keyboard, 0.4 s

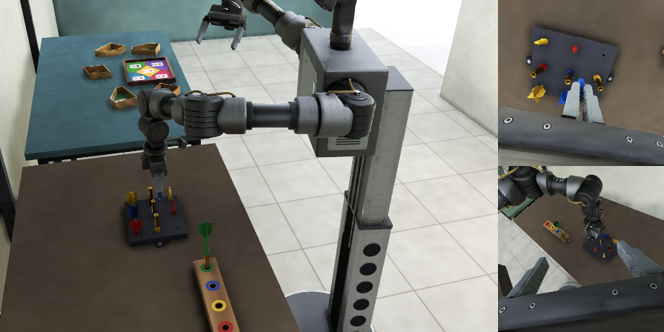R -90 543 1551, -32 61 -72, -91 1 41, 110. L -260 923 1314, 0 100 0, 27 0 -96, 7. Base. Camera 1077, 1 54 84, 100 -2 0

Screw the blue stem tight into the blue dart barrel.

L> a20 r2 w13 q11 x7
